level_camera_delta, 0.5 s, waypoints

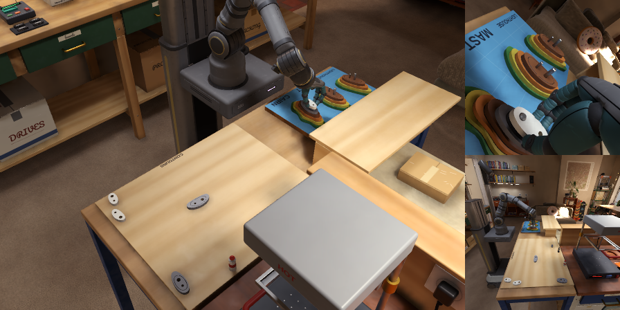R 227 834 1109, 0 100 0, 84 0 54, 17, tips 13 25 104, 18 55 105, 4 54 105. Base. Camera 916, -2 69 73, 100 2 0

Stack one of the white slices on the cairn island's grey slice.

R500504500500500500485t501509498i500493498m500496499
